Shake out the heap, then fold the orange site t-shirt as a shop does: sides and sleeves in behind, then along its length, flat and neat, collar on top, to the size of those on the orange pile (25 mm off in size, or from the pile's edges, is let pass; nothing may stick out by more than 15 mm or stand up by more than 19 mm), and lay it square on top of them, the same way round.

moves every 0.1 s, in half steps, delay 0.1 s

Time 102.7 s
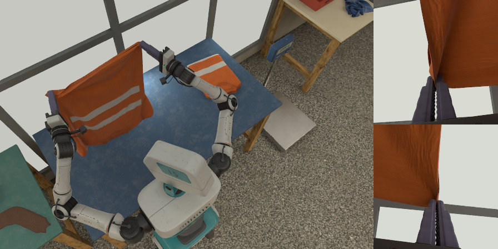C561 R456745497422490561508400494003e562805455 L368751430463490592496600509004e381821328

R495498504 L497508505
R496500503 L498506503
R495500509 L493504508502500501500
R475502536501500503500 L473502535
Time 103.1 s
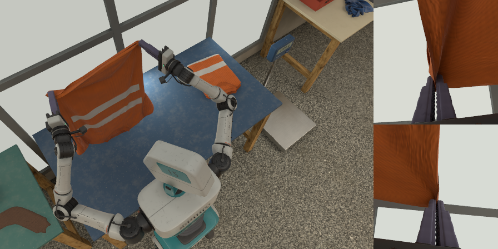C561 R455745498422490561508401494003e561805456 L367753431463490592496599509004e381822328

R450502564503500504500 L450502564503500502500
R439506580504500505500 L439504580505500503500
R439504580 L439504580505500503500
R443500578504502505500 L441498577505500503500
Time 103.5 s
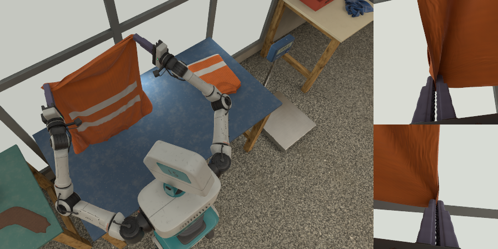C561 R444746512422487561510401493002e549805456 L356754446463488592495599512004e384820337

R443498578504502505500 L441500577506500501500
R440502579504500505500 L440502579506500501500
R445510574503500504500 L443510573
R466540548498502499500 L464540544498498499500
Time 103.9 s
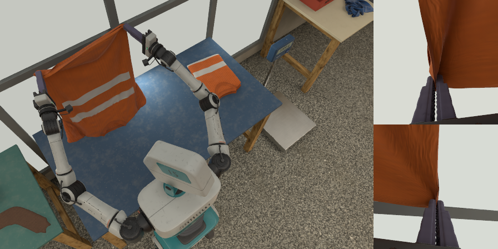C561 R431747529422484560512401490002e533800454 L343755463464484592494599515004e390811348

R488570516494502494500 L485572515492498498500
R504588497491500491500 L499588497487500495500
R511592488489500487500 L508592491483500493500
R521592475486500483500 L516590479482500492500e486554472
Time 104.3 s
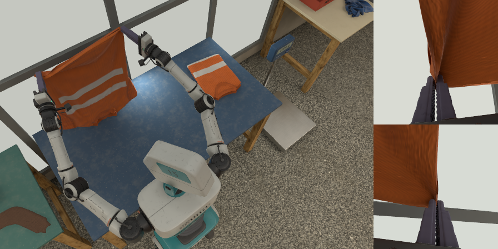C561 R429762533422491562507400495002e537808456 L340771466463492592497600508004e389819345

R529586461486500481500 L526586466480500491500
R536578452486500481500 L534578455479500493500
R540572445486498483500e567516503 L540570449479502493500
R544570442486498483500 L542570446480502491500
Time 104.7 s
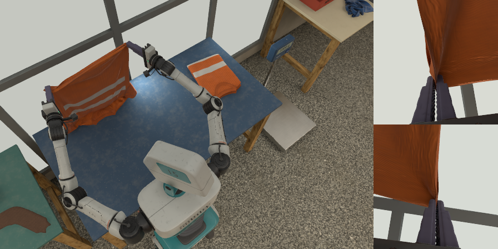C561 R436781524422508562494400505002e550814457 L346789459462508592503600493004e385830336

R544572442485500482500 L542570446480500491500
R542572441485502482500 L542570446480498491500
R544572442486504481500 L542570446478498490500
R544572442486504481500 L542570446478498490500
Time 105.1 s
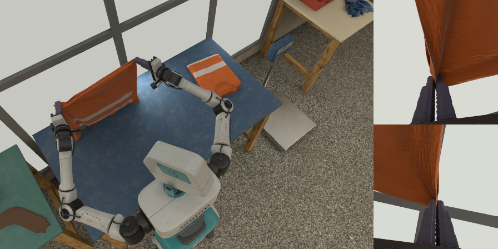C561 R445796511425523561482403515002e562817456 L355804446462523590509597479004e382835325

R544570442485502482500 L544570447480496491500
R543570444485502482500 L543572448480496491500
R543572444485504482500 L541572447478496490500
R542572441485504482500 L540570445478498490500
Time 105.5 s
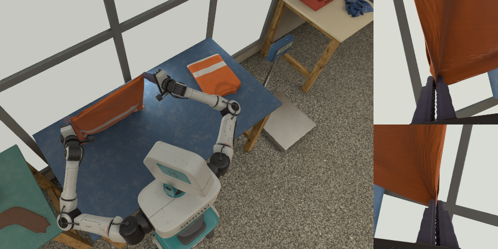C561 R455812499430539560471408526002e570819454 L365820434462539584516592465004e381838317

R544572442485504482500 L540570445480496491500
R543572444485504482500 L542570446481496489500
R543572444485504485500 L544570447479496488500
R543570444485504485500e526496490 L542570446478496490500
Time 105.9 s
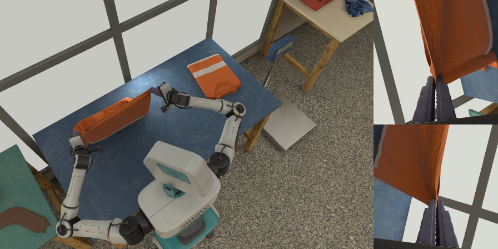C561 R464827486438553557461415536002e577820452 L374835422463553576524585453004e381841310

R544570442485504482500e521496491 L542570446480496491500e506512478
R544570442485504482500 L540570445481496489500
R543572444484504484500 L541570447479496488500
R541572443484504484500 L541568447479496488500
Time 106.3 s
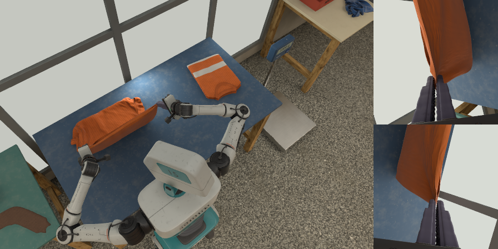C561 R474843473446566553453425546002e582820450 L383850410465566566531575442004e382843304

R543570444484504484500 L541568447481498489500
R538564448485504485500 L537564450483498490500
R534556455486502488500 L532554456484496491500
R528546466490502490500 L527544465488496493500
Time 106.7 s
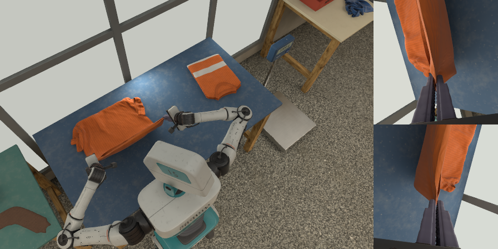C561 R483858461455577546447436555002e584822449 L391865399469577556538564433004e383845300

R522536473493502492500 L521534475490498494500
R512520484494502494500 L511518485
R503506495497500498500
hold
